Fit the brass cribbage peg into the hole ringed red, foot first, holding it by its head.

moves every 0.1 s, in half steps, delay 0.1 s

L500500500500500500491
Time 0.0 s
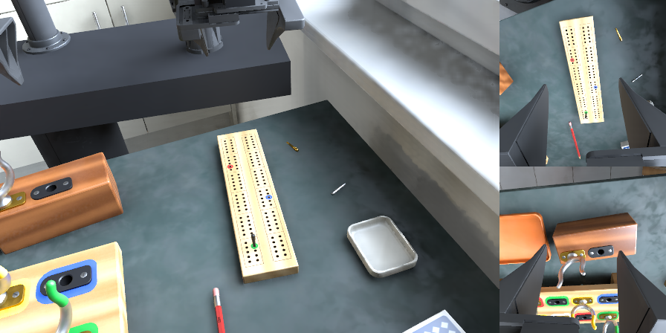C543 R412561358501600501599499515075 L492561369499600499599501514075

L509518504504498500500
L524548509512494497477
L539580516521490500500
L550598522526488501486
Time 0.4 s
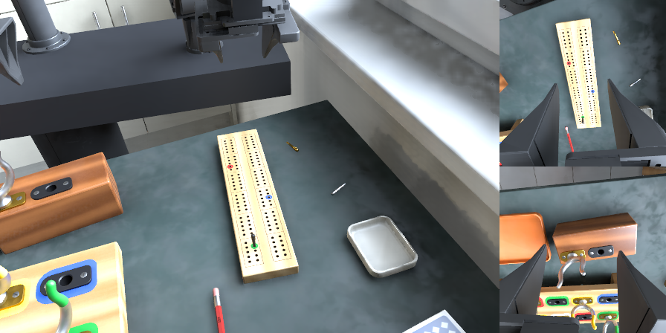C543 R412561358501600501599499515075 L495568370500600504599499517052

L558602520526486501500
L565602513523486500492
L563590512520488502500
L551574512517490502497
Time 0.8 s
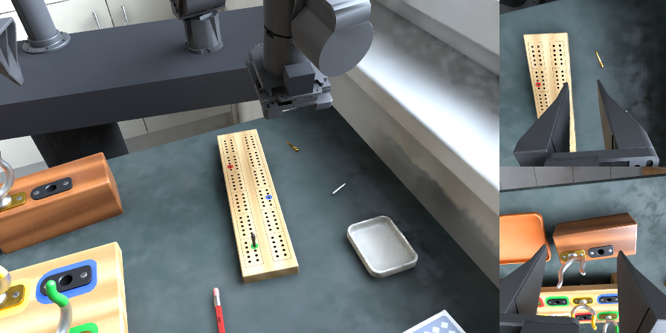C543 R412561358501600501599499515075 L505585372498599517597498525030

L540556509513494502500
L526540506509496499500
L517524502
hold
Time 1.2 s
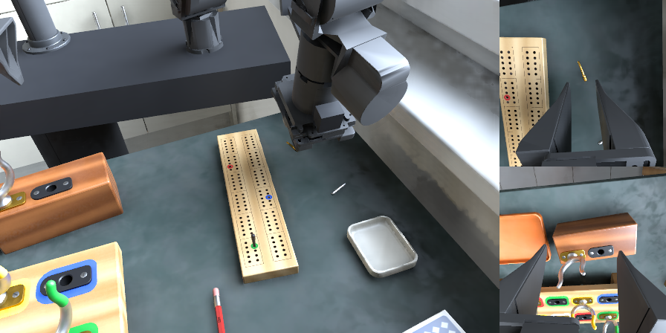C543 R412561358501600501599499515075 L511594374496597525596497529027

hold
hold
L501520502501490502497
L495536507502480503500
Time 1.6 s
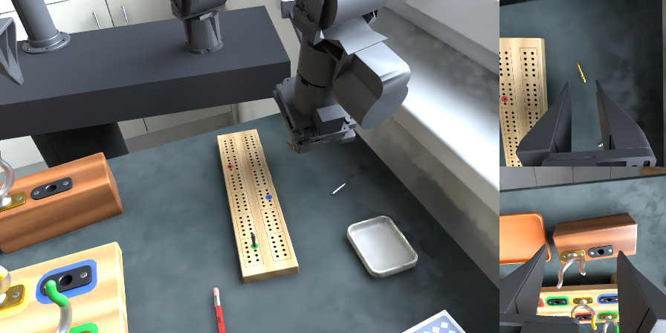C543 R412561358501600501599499515075 L511595375495597525595497530024

L493548504500470504496
L492550502501466502494
L492546502501470502500
L493540504501474502500
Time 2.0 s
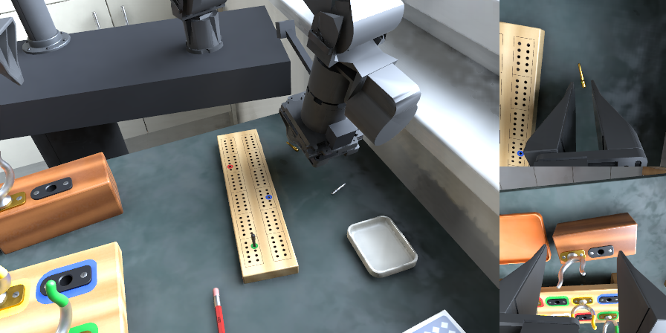C543 R412561358501600501599499515075 L510602375490597523589498546018

L493532504502482503500
L493524504502488503500
hold
L497510502503498501500
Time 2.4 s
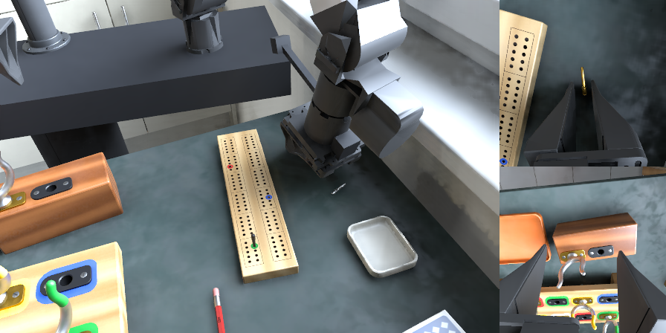C543 R412561358501600501599499515075 L510607375487596523584498554018

L496512505504498502500
L496514505
L494516506504498502500
hold
hold
L496514505504498502482
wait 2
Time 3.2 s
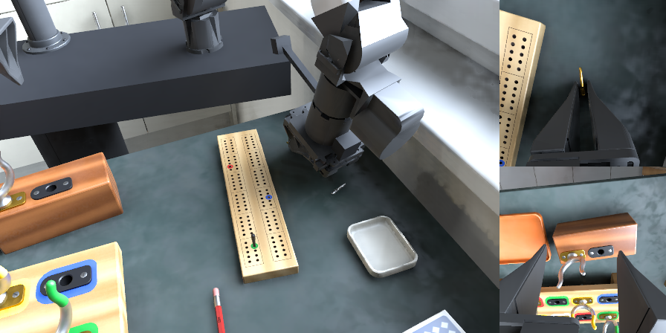C543 R412561358501600501599499515075 L510607375488596524585497553004

hold
L496498500499504503500
L502470496497512499500
L507458492494530497500
L508468486488552495500
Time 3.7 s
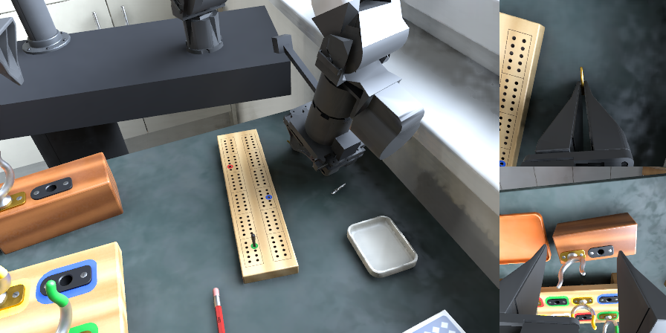C543 R412561358501600501599499515075 L510606375488596525586497551004

L506486483488570495500
L504494484491578496500
L508494482493578495500
L508492482493578495500
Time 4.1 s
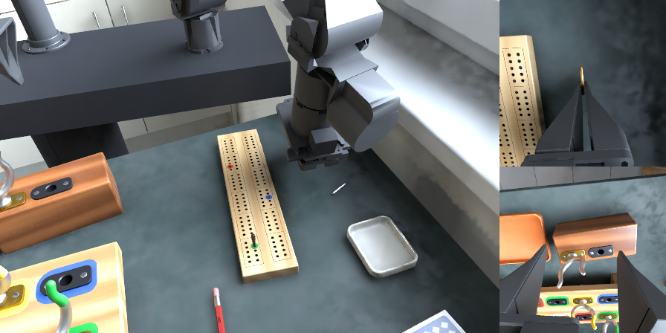C543 R412561358501600501599499515075 L511602372500598521600498508004

L510492481494578494500
L507492480496578493500
L509492479498576492500
L508492482499576491500
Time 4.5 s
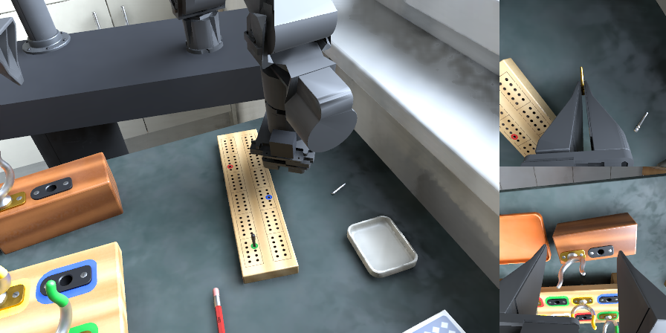C543 R412561358501600501599499515075 L512602369510598516594496466004

L507492484501576490500
L507492484502576487500
L508492482502576487500
L508492482505574488500
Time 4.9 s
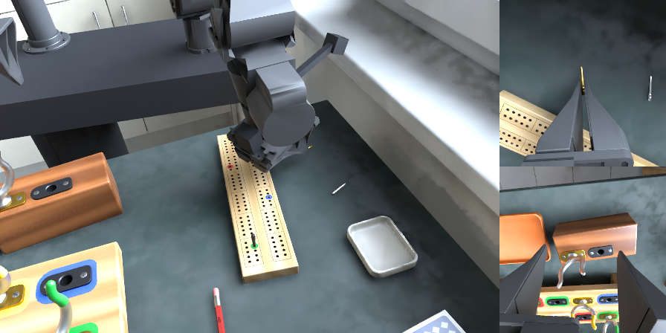C543 R412561358501600501599499515075 L512601366521597510566493426004

L508492482506568487500
L507492484505560488500
L506502490506546490500
L501516497508532493500
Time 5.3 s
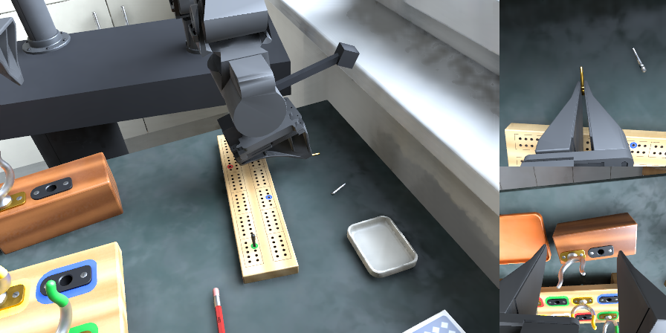C543 R412561358501600501599499515075 L514601363530595502524494403004

L500524500507520496500
L501524502
L500520504
L499514505505500501500
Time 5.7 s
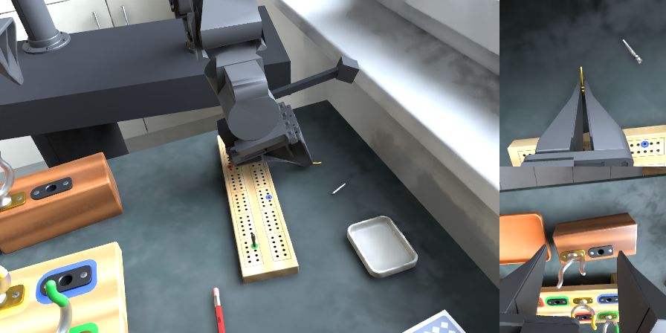C543 R412561358501600501599499515075 L514604362532595500514496401004

L500512507
L498512508507500500500
L496514509508500502500
L498516513
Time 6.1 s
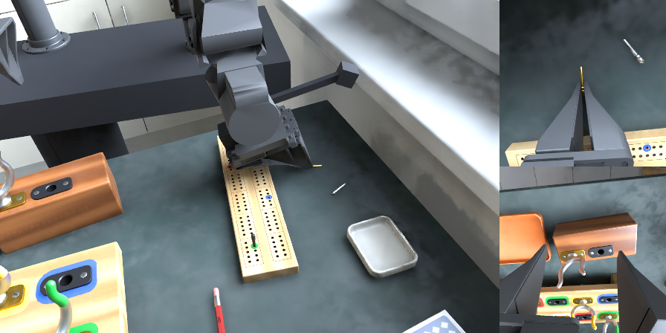C543 R412561358501600501599499515075 L514605362532595501513497401004

L495516512506500503512
hold
hold
hold
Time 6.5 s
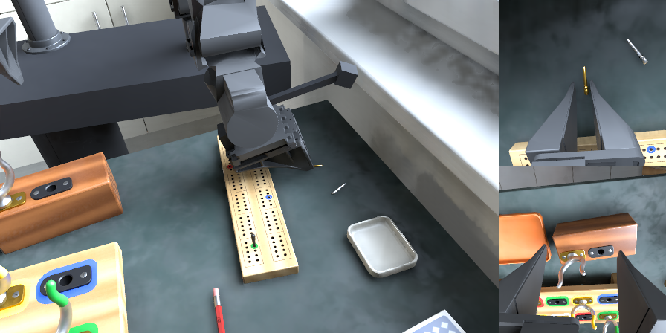C543 R412561358501600501599499515075 L514605363533594504514499401015

L496496500498498504500
L497458490490494499500
L497442488484478496500
L500456493479456491500
L500482496478438490500
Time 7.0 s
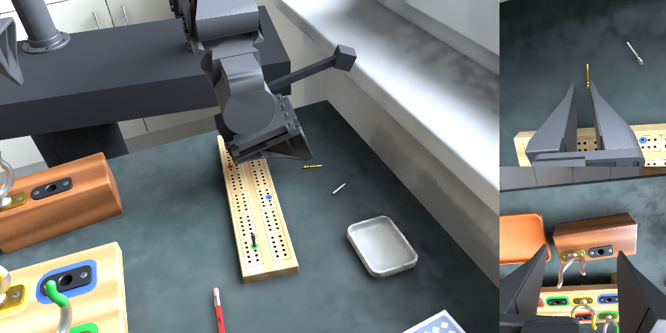C543 R412561358501600501599499515075 L513599364533594502522494403016

L501496495477432488500
L501500495474430487500
L503502498473430485500
L504502502473430485500
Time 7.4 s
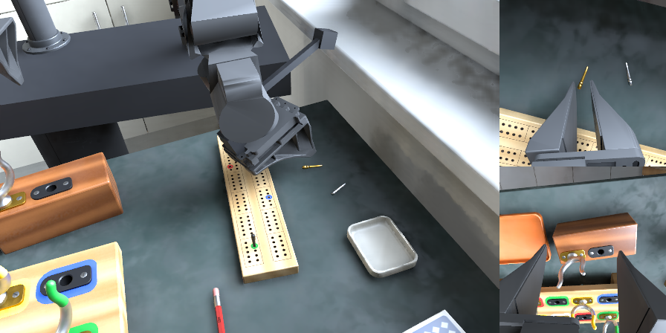C543 R412561357501600501599499515075 L513598363540592503565474428016

L506502503473428485500
L505502501470428485500
L507502500470428485500
L505500501470430485500
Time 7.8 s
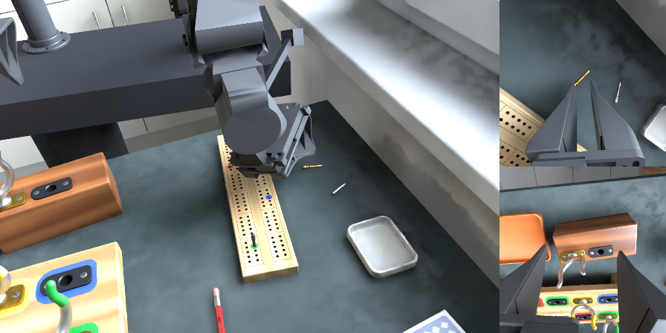C543 R412561358501600501599499515075 L514599363545589504584460464016

L507500500468430484500
L508496493462430483500
L512488484455432482500
L510486485452434481500
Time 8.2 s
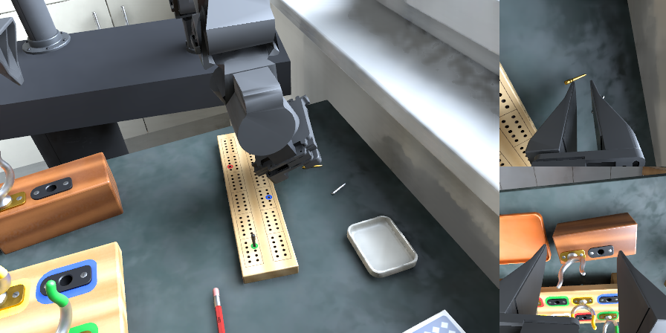C543 R412561358501600501599499515075 L514599363551586506585449513016

L507488496455434482500
L505494504458434483500
L504496507458434483500
L504496502458436483500
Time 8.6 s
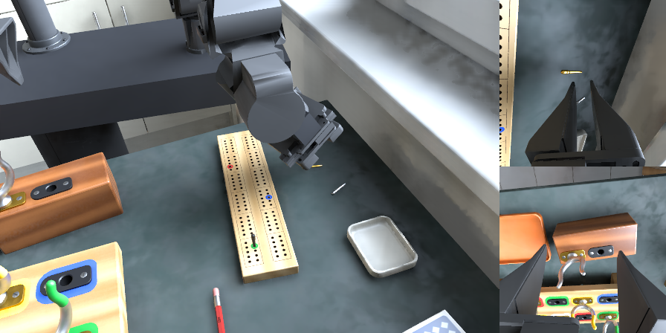C543 R412561358501600501599499515075 L515598363557582506560453564016

L504496500455436482500
L504496500454436480503
L505496501454438480500
L503494501452440481500
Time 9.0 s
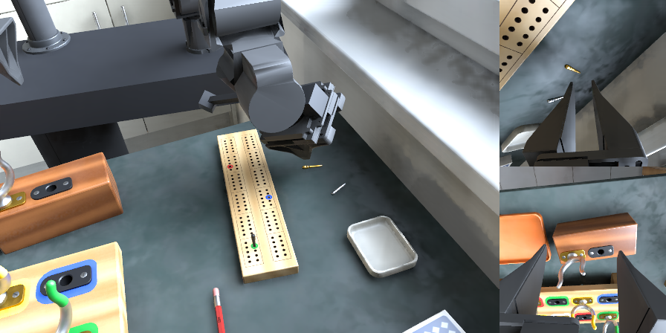C543 R412561358501600501599499515075 L514598363563578509524470592019

L501494497450442481500
L501494497455448482500
L502494496461456485500
L502494496472472488500
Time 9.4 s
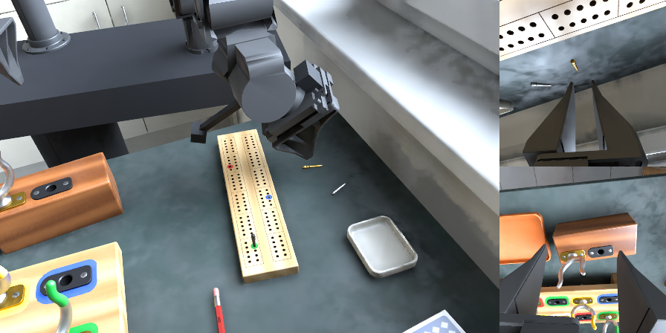C543 R412561358501600501599499515075 L514598363567574510489496599019

L501494497484486493500
hold
hold
hold
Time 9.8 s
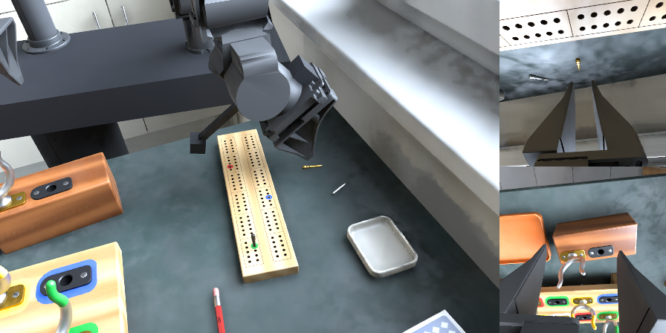C543 R412561358501600501599499515075 L514598362567573510483502598019

L502494499494494494500
L502494499490492494500
hold
hold
L503496501498498497500
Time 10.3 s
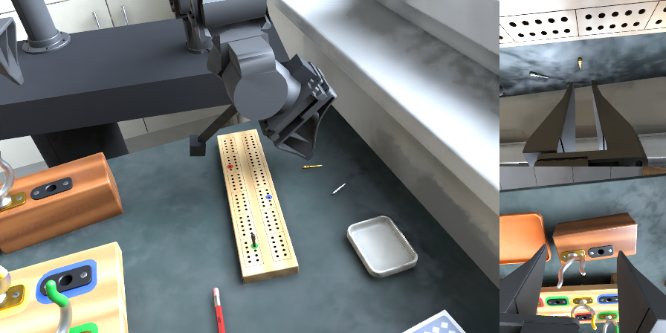C543 R412561358501600501599499515075 L514598362568573510480506598019

hold
hold
L498514504502502499500
L494530506505504501500
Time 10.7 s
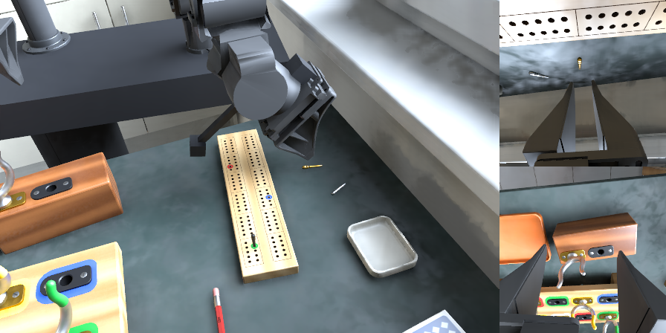C543 R412561358501600501599499515075 L514598362568573510479506598019

L494536506505504501500
L496532505
L497524502
L497520502
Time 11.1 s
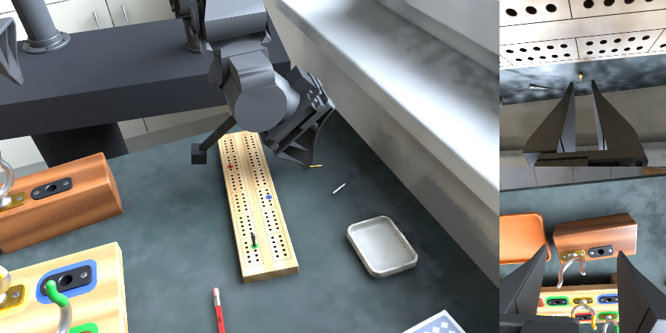C543 R412561358501600501599499515075 L514603362568573510481505598019

L498516504
L499512505504502502500
L497512506505502501500
L493514508
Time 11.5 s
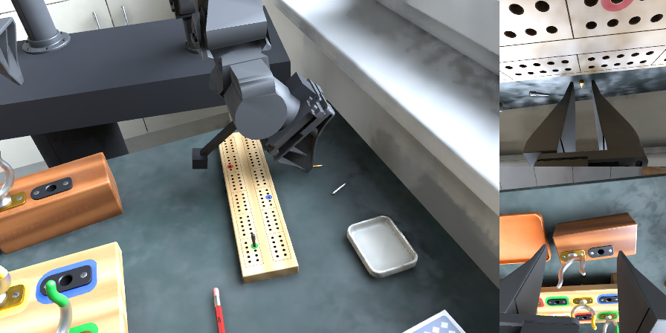C543 R412561358501600501599499515075 L514604362568573510481505598019

L496516509
L496516509505500504500
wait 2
L493514508505500504481
hold
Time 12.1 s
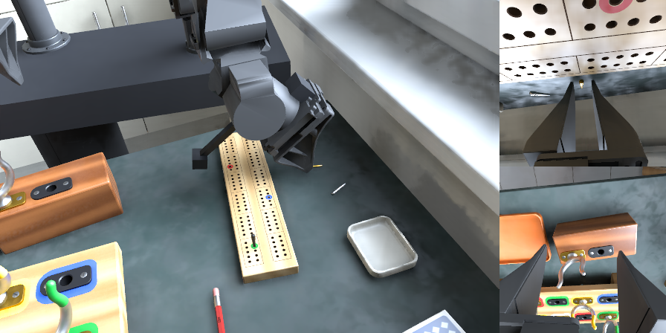C543 R412561358501600501599499515075 L514604362569572510481504598012

L494516510
hold
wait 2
L495478499500500504500
L497444490500502507500
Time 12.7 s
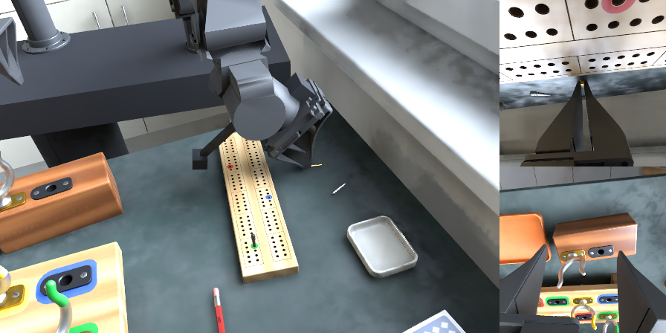C543 R412561358501600501599499515075 L514604362568572510481504598004

L490422487505506520500
L483422482515512538500
L470452487526516557500
L458482494531520570500
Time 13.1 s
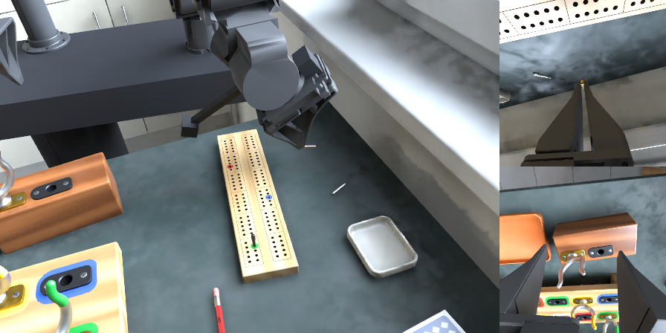C543 R412561358501600501599499515075 L510592361552584515488490599004

L451498498529522578500
L449500499523520579500
L451496498514518580500
L451494496506514579500
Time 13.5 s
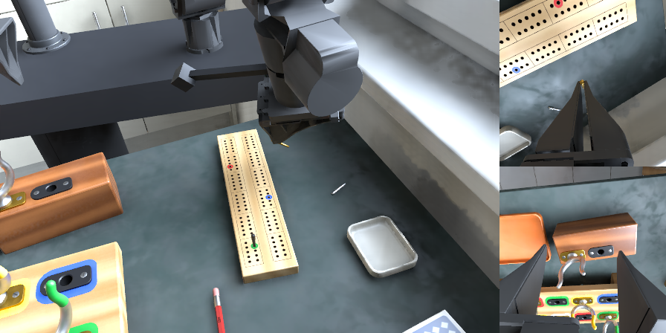C543 R412561357501600501599499515075 L502592361514596524508475597004

L450490494499512579500
L451486491494508577500
L450484490487504577500
L451488491483500574500
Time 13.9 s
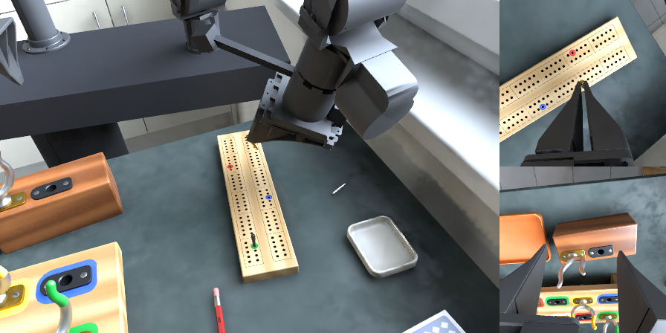C543 R412561358501600501599499515075 L493590360468592523525485596004

L454498501484496565500
L460510511491494552500
L477530516497498532500
L490544519505502513500
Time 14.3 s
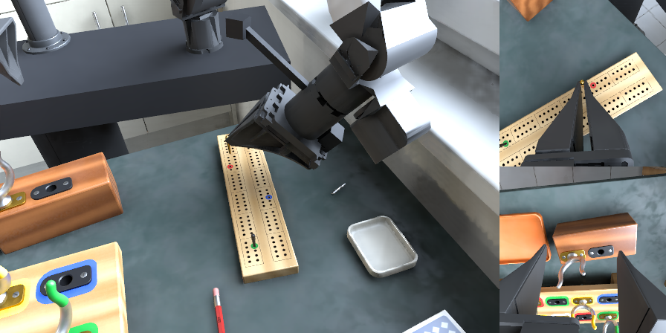C543 R412561358501600501599499515075 L486590360437576514526504596004

L501542509504502502500
L506530503502502499500
L507518500
L506512499
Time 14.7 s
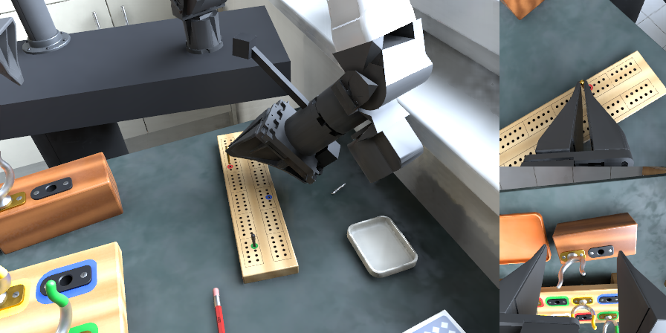C543 R412561358501600501599499515075 L485596362435574516527503596004

hold
hold
L507510500501502497500
L506512503
L506516506502502496500
